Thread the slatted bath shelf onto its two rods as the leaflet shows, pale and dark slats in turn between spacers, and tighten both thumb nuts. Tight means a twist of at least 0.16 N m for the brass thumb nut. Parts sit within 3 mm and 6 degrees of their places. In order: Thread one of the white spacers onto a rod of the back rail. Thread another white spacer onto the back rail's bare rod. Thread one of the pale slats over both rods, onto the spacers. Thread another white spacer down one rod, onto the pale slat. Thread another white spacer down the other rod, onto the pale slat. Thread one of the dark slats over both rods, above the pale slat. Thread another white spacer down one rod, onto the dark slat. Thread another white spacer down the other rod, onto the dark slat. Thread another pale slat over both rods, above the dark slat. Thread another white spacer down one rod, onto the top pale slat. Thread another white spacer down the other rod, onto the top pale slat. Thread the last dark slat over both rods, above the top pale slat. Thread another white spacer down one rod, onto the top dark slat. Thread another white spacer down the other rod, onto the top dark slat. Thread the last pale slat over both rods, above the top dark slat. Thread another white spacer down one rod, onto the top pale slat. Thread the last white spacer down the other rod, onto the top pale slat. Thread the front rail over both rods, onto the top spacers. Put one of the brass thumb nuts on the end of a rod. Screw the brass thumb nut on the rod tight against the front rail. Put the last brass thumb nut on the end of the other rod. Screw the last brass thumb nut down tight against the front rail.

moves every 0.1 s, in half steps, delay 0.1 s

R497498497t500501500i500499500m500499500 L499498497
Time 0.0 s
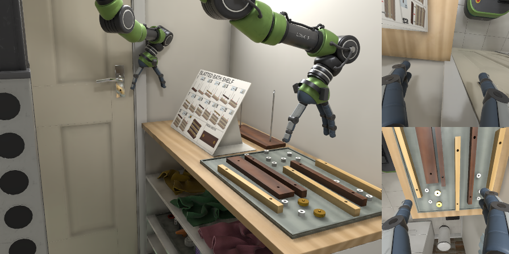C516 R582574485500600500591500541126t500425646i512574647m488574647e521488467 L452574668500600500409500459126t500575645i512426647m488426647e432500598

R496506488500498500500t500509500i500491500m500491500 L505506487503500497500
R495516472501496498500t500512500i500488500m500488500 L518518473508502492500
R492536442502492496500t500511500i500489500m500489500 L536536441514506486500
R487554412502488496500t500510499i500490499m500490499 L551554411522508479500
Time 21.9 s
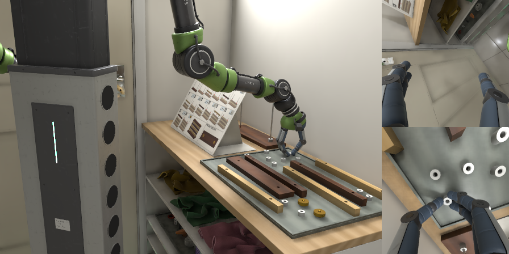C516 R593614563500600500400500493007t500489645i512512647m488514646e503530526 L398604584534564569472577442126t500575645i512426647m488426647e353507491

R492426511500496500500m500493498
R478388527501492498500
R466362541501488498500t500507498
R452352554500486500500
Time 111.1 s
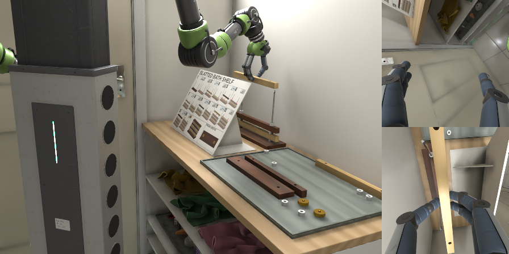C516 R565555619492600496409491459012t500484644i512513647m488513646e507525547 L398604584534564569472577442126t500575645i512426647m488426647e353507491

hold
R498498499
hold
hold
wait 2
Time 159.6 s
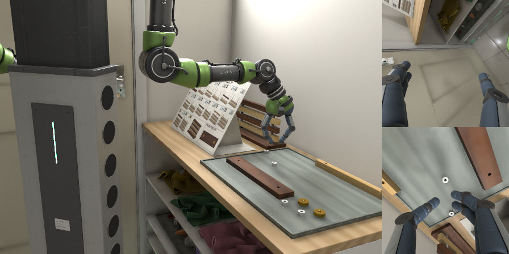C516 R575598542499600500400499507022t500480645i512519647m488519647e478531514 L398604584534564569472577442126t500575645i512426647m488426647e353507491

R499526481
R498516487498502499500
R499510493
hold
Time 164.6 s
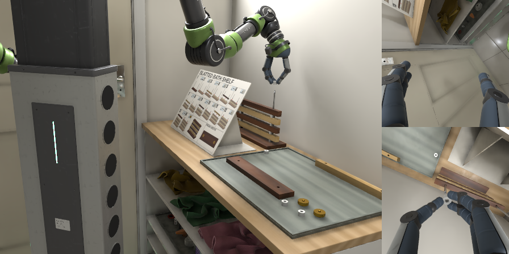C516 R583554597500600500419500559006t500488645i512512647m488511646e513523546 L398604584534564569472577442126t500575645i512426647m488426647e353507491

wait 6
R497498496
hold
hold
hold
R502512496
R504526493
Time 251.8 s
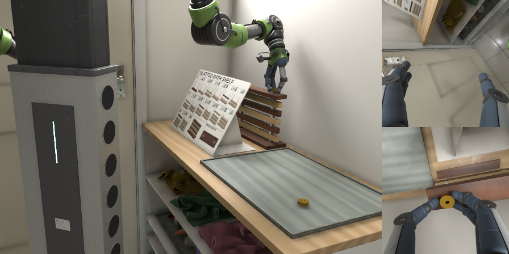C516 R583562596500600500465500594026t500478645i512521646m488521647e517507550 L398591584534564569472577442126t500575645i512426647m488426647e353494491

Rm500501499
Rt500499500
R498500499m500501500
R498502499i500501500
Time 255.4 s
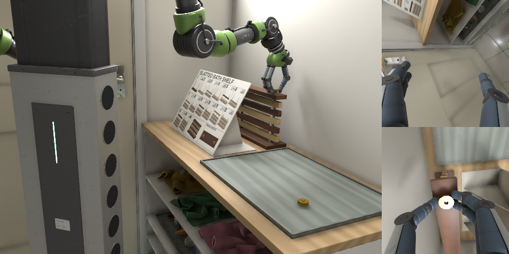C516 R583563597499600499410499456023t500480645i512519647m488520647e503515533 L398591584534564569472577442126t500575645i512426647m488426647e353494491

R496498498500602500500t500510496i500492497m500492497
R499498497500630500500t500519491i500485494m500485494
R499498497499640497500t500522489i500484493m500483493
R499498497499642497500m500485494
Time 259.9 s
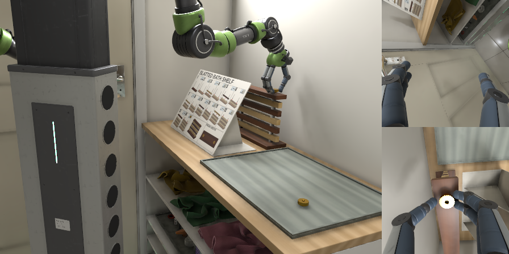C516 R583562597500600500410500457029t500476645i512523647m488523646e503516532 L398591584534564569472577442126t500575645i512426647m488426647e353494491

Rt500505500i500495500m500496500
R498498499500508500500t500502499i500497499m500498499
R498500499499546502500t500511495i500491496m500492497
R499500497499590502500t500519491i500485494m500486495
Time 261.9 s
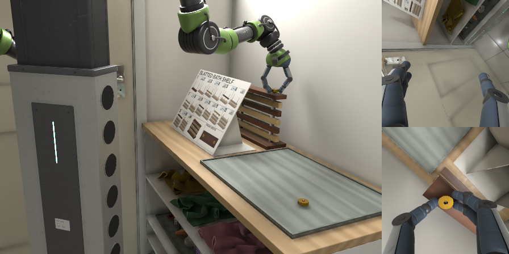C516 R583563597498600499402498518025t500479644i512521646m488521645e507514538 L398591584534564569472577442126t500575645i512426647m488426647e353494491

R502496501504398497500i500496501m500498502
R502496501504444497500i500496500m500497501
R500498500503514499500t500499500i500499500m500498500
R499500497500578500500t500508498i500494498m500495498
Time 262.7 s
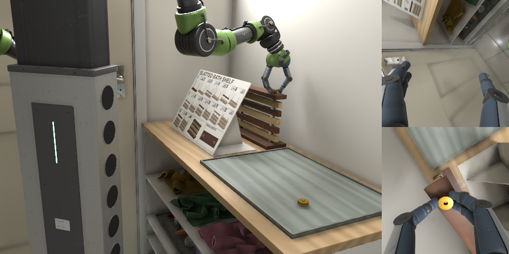C516 R583563596498600500400498509018t500481644i512514646m488517646e505514537 L398591584534564569472577442126t500575645i512426647m488426647e353494491

R498496499498644499500m500477490
R498494499496636498500t500519492i500485494m500483493
R499494497496604498500t500507498i500495498m500494498
Rt500499500i500501500m500501500
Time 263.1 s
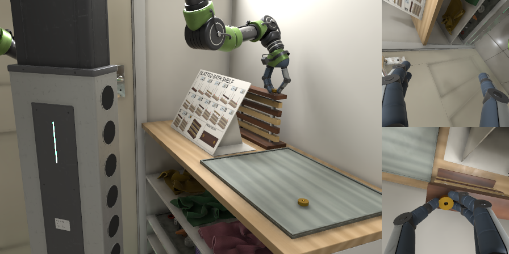C516 R582563596500600502439498579017t500482643i512514645m488517646e513510546 L398591584534564569472577442126t500575645i512426647m488426647e353494491

R501496498497488501500t500498500i500502500m500502500
R501496498499424502500t500498500i500502500m500502500
R500498500500382500500
R500498500500364500500
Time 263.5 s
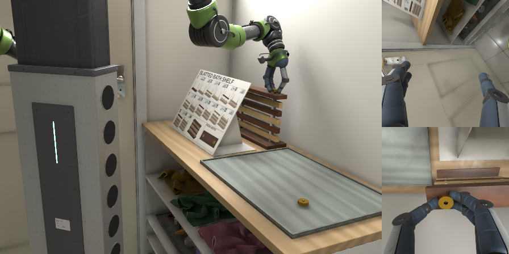C516 R583563596499600500445499583023t500479644i512517646m488520646e514509548 L398591584534564569472577442126t500575645i512426647m488426647e353494491

R498498499501360498500i500500499
R498498499501358498500
R500498500501358498500t500500499
R500498500502366496500t500497501i500498501m500497500
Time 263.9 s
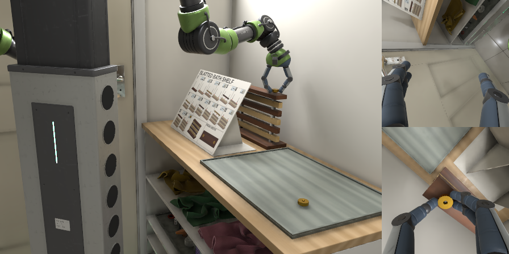C516 R583563597498600500402498518024t500478644i512518645m488520646e506514538 L398591584534564569472577442126t500575645i512426647m488426647e353494491

R500498500502398496500t500497501m500496500
R500496500504444497500t500496502
R500498500503516499500t500508498i500494498m500494498
R499500497502578501500t500520493i500485494m500487495
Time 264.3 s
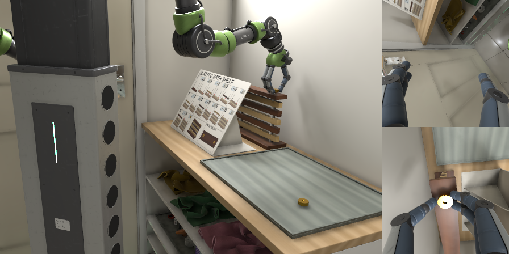C516 R583562597500600499410499456026t500475645i512518647m488517646e503516533 L398591584534564569472577442126t500575645i512426647m488426647e353494491

R501500498500620500500t500529487i500479490m500480491
R501498498498636499500t500525488
R499496497499642497500t500526488i500479491m500480491
R499496497499642497500t500525489m500479491
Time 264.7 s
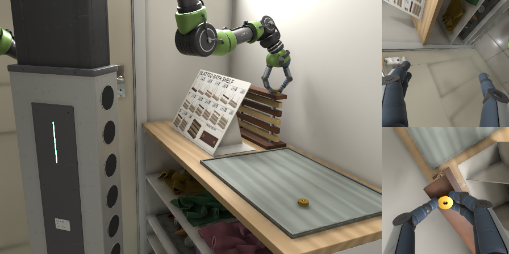C516 R583563597498600500400498510017t500481643i512515645m488515645e506514537 L398591584534564569472577442126t500575645i512426647m488426647e353494491

R497496496499642497500
R497496496496636498500t500519493i500484494m500484494
R498496495496604500500t500507498i500494498m500494498
Rt500499500i500501500m500501500
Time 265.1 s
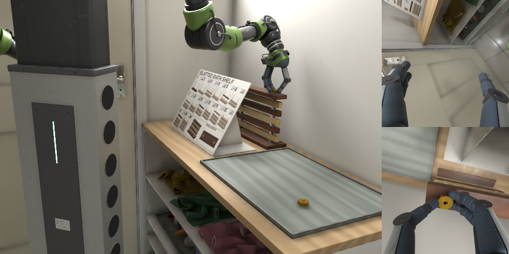C516 R583563597500600502439499580017t500481643i512515646m488515645e513510547 L398591584534564569472577442126t500575645i512426647m488426647e353494491

R499498497499486502500t500498500i500502500m500502500
R499498497500422500500t500498500
R499498497500380500500
R499498497500364500500
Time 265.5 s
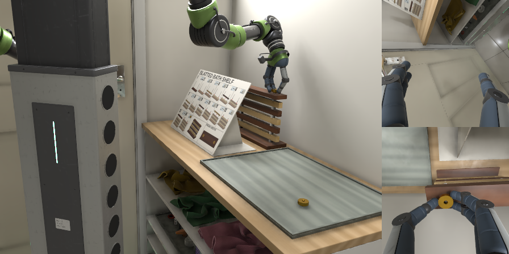C516 R583563597499600500445499584023t500478644i512518646m488518646e514509548 L398591584534564569472577442126t500575645i512426647m488426647e353494491

R500498500501358498500
R500498500501356498500
R500498500502356496500m500499499
R502496501502364496500t500501499
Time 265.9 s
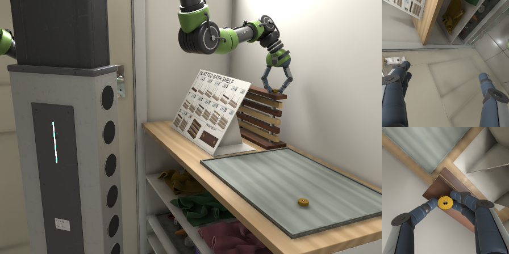C516 R583563596498600500402498519023t500478644i512518646m488518646e507514538 L398591584534564569472577442126t500575645i512426647m488426647e353494491

R501496503503404495500
R501496503505448496500
hold
R500498500
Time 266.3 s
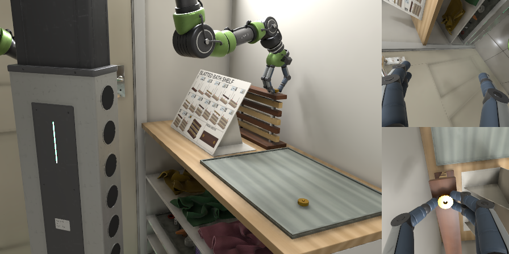C516 R583563597500600499409499459022t500478643i512518646m488518645e503516533 L398591584534564569472577442126t500575645i512426647m488426647e353494491

Rt500501500
Ri500499499
R500498500500500500500
R502498501
Rt500500501i500497500m500500501
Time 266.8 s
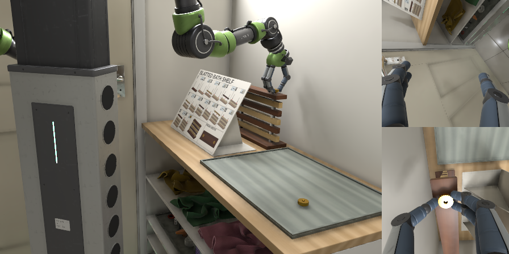C516 R583562597500600500410500457022t500479643i512518646m488518645e503516532 L398591584534564569472577442126t500575645i512426647m488426647e353494491

Rt500511497i500488497m500491498
Rt500522491i500480492m500482493
Rt500524489i500478491m500480492
Rt500524489i500477490m500479492
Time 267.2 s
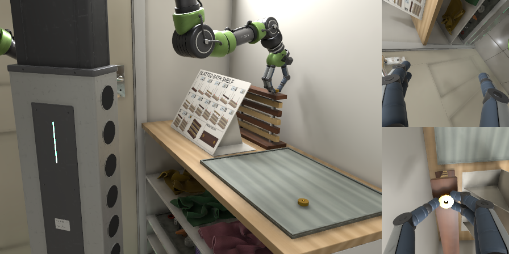C516 R583562597500600500410500457018t500482643i512517646m488516645e503516532 L398591584534564569472577442126t500575645i512426647m488426647e353494491

hold
R501498498500526500500
R499498497500570500500i500476490
R499498497500608500500
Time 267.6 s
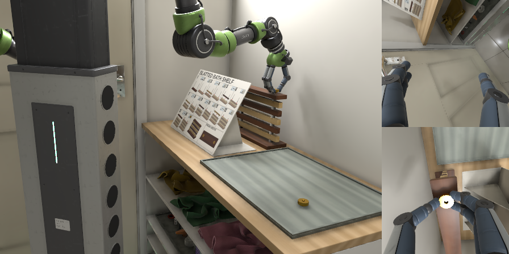C516 R583562597499600500407499464017t500482643i512517646m488516646e503516533 L398591584534564569472577442126t500575645i512426647m488426647e353494491

R499498497498630499500
R499498497498640499500
R499498497499642497500
R499498497499640497500
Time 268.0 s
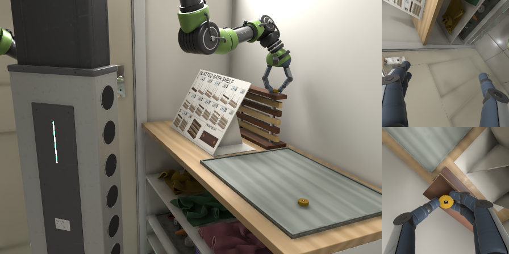C516 R583563597499600501407498537017t500482643i512516646m488516646e507513539 L398591584534564569472577442126t500575645i512426647m488426647e353494491

R497498496498636499500
R497498496498612499500t500512495i500488496m500489496
R499498497497574501500t500501500i500499500m500499500
R499498497497512501500t500498500i500501500m500501500
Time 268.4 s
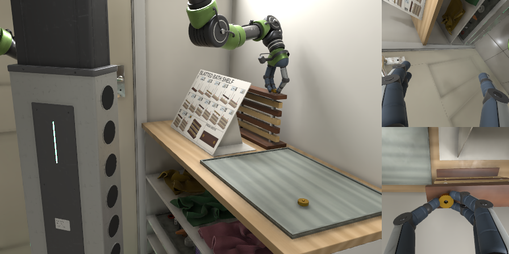C516 R583562597500600501456499590018t500482643i512517646m488516646e515508548 L398591584534564569472577442126t500575645i512426647m488426647e353494491

R499498497499446502500t500498500i500502500m500503500
R500500500500394500500t500498500
R498500499500370500500
R498498499501360498500i500500499
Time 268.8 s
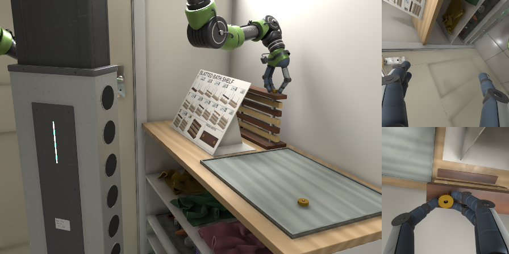C516 R583563597499600500431499572024t500479643i512519647m488519646e514509547 L398591584534564569472577442126t500575645i512426647m488426647e353494491

R500496500501358498500
R500496500502358496500
R500498500502358496500
R502498501502380496500t500501502i500497501m500497501
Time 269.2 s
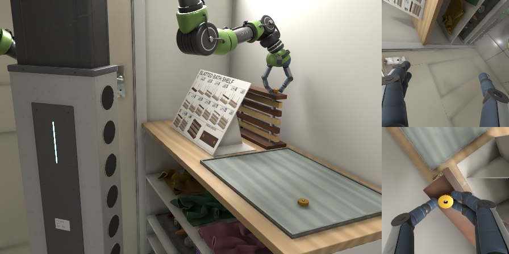C516 R583563597498600499400498498024t500478643i512519646m488519646e506514538 L398591584534564569472577442126t500575645i512426647m488426647e353494491

R502496501504416497500t500496502
R502496501504478497500t500497501i500501500m500501500
R501498498503548499500t500505498i500496498m500496498
R499500497500602500500t500517494i500487495m500488495
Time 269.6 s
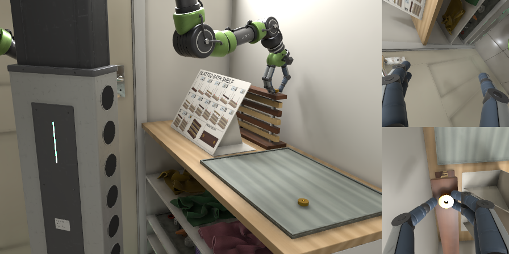C516 R583562597500600500409500459026t500476645i512519647m488519647e503516533 L398591584534564569472577442126t500575645i512426647m488426647e353494491

R501498498500630500500t500526489i500480492m500480492
R501498498499640497500t500524488i500481491m500479490
R501498498499642497500t500525488i500480492m500478491
R499496497499642497500
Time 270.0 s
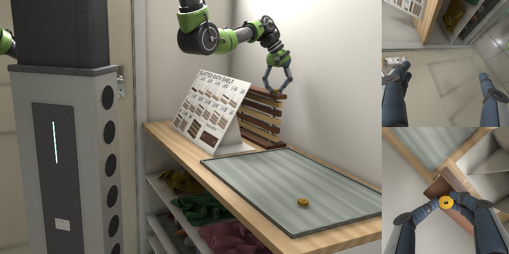C516 R583563597499600501405499530017t500482643i512515645m488516645e507514538 L398591584534564569472577442126t500575645i512426647m488426647e353494491

R499496497498642499500
R499496497498622499500t500513495i500489496m500488496
R499496497496586500500t500500499i500500499m500500499
R499496497497524501500t500499500i500501500m500501500
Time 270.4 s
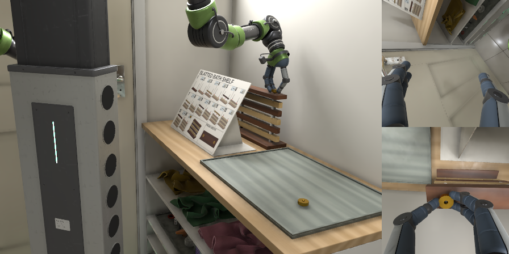C516 R583563596500600501452499588018t500482643i512516646m488517646e514509548 L398591584534564569472577442126t500575645i512426647m488426647e353494491

R501498498497452501500t500498500i500502500m500502500
R500498500500398500500
R500498500500370500500
R498498499501362498500
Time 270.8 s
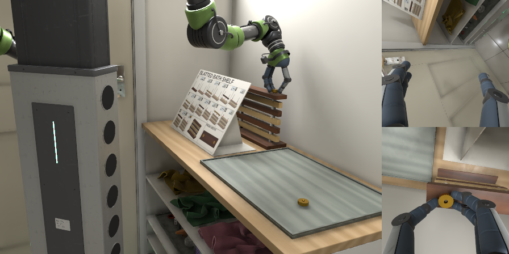C516 R583563597499600500430499572023t500479643i512519646m488519646e514509547 L398591584534564569472577442126t500575645i512426647m488426647e353494491

R498498499501360498500
R498498499501358498500
R500498500501358498500
R502498501502380496500t500496502i500501500
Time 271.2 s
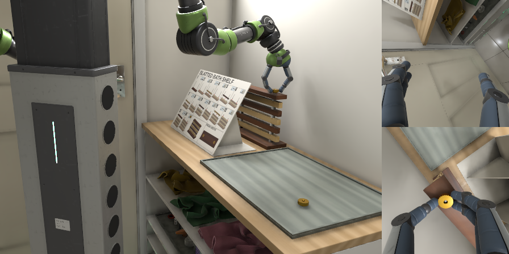C516 R583563597498600499400498497023t500479643i512519646m488519646e506514537 L398591584534564569472577442126t500575645i512426647m488426647e353494491

R502498501504418497500t500507499i500493498m500492498
R500498500504480497500t500519493i500484494m500484494
R499498497503548499500t500526487i500478491m500478491
R499498497500602500500t500523489
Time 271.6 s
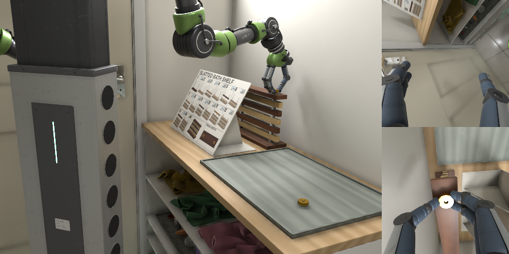C516 R583563597500600500409500459018t500482643i512517645m488517645e503516533 L398591584534564569472577442126t500575645i512426647m488426647e353494491

R499498497500630500500t500524489i500479492m500478491
R499496497499640497500t500523489
R499496497499642497500
R499496497499642497500
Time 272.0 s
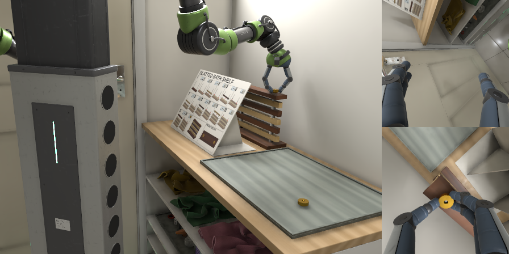C516 R583563597499600500405499530017t500482643i512516645m488516645e506514538 L398591584534564569472577442126t500575645i512426647m488426647e353494491

R497496496498642499500
R497496496498620499500t500512495i500489496m500489496
R497496496498584499500t500501500i500499500m500500501
R499496497498522499500t500499500i500501500m500501500
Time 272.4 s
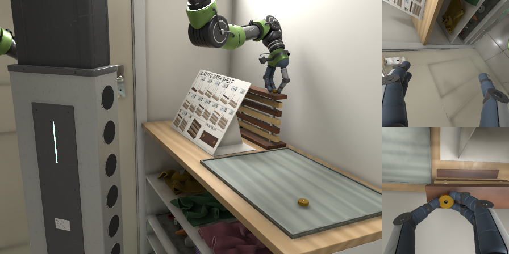C516 R583563597500600501453499588018t500482643i512516646m488516646e515509548 L398591584534564569472577442126t500575645i512426647m488426647e353494491

R499498497498452499500t500498500i500502500m500502500
R501498498500398500500
R500498500500370500500
R500498500500360500500
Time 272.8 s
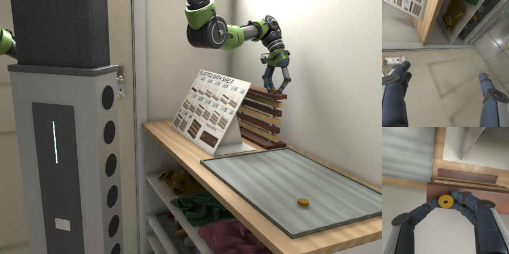C516 R583563597499600501431499572023t500479643i512520646m488519646e514509547 L398591584534564569472577442126t500575645i512426647m488426647e353494491

R500498500501358498500m500500499
R500498500501358498500
R500498500502358496500
R500496500502382496500
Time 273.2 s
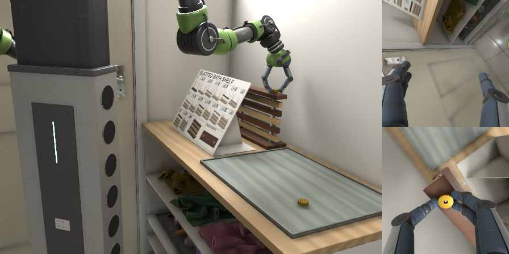C516 R583563597498600499400498498023t500479643i512519646m488519645e506514538 L398591584534564569472577442126t500575645i512426647m488426647e353494491

R502496501505426496500
hold
Rt500502500
hold
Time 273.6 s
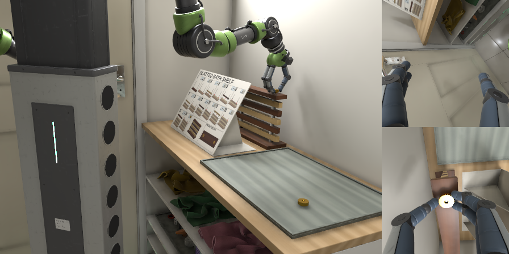C516 R583562597500600500410500457024t500479643i512519646m488519645e503516533 L398591584534564569472577442126t500575645i512426647m488426647e353494491

R500498500500500500500m500499501
Rt500499502i500501500m500503501
Rt500500502i500501501
R498500499t500501502
Rt500503501i500501500
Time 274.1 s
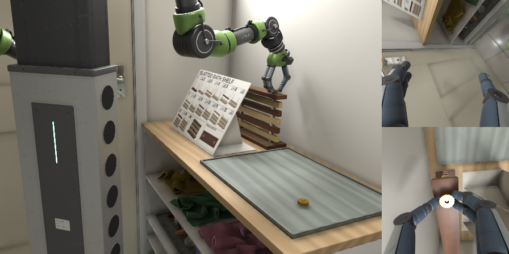C516 R584562597500600500410500457025t500480645i512521646m488522646e503516533 L398591584534564569472577442126t500575645i512426647m488426647e353494491

R498500499500508500500t500504499i500495499m500495499
R499500497500546500500t500516493i500486495m500485496
R497500496500590500500t500525487i500478492m500478492
R497498496500624500500t500526486i500478491m500479492
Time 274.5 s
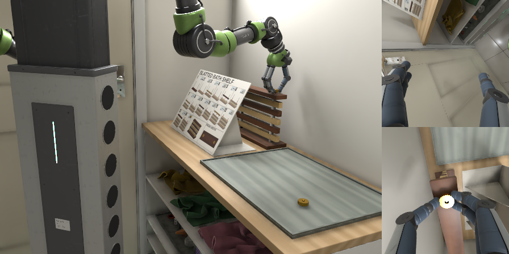C516 R583563597499600500405499470018t500483644i512518646m488518646e503515533 L398591584534564569472577442126t500575645i512426647m488426647e353494491

R497498496498638499500t500525487i500479492
R499496497498642499500t500523488i500480492
R499496497498642499500t500523489m500481493
R498496499498638499500
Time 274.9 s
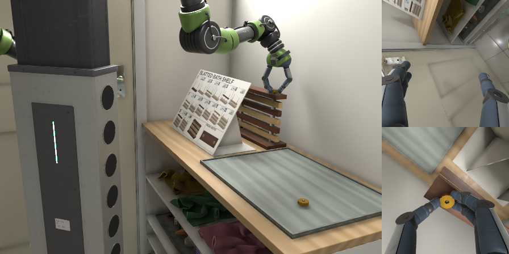C516 R583563596499600501411499546017t500484644i512518646m488518646e508513540 L398591584534564569472577442126t500575645i512426647m488426647e353494491

R496496498498628499500t500517492i500485495m500486495
R498496499496592498500t500506498i500495499m500495499
R498496499497546501500t500499500i500501500m500501500
R500496500499478502500t500498500i500502500m500502500
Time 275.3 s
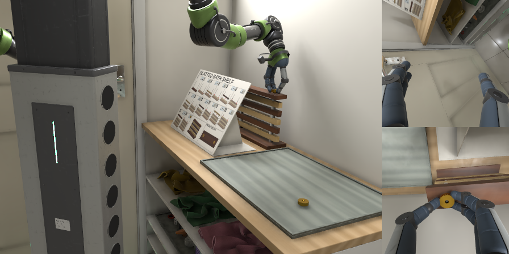C516 R583563596501600501459500591019t500483644i512518646m488518646e516508549 L398591584534564569472577442126t500575645i512426647m488426647e353494491

R500498500500418500500t500498500i500503500m500503500
R500498500500380500500
R498498499500364500500t500499500
R498498499501360498500
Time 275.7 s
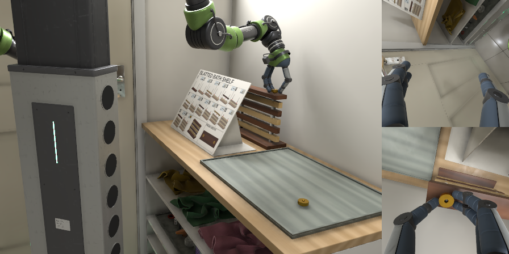C516 R583563597499600500424499564024t500480644i512522646m488521646e513510546 L398591584534564569472577442126t500575645i512426647m488426647e353494491

R498498499501358498500
R499498502501358498500
R500498500502364496500t500502501i500496500m500497500
R502498501504398497500t500503501m500496500
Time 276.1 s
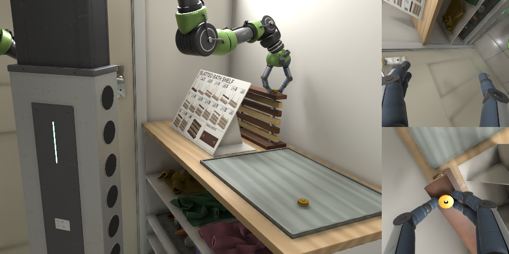C516 R583562597498600499401498487025t500479645i512522646m488522646e505514537 L398591584534564569472577442126t500575645i512426647m488426647e353494491

R502498501504444497500t500498500i500496500
R500498500503516499500t500501500i500499500m500501500
R499498497501578498500t500511496i500492497m500493497
R499498497500618500500t500522491i500484494m500484494
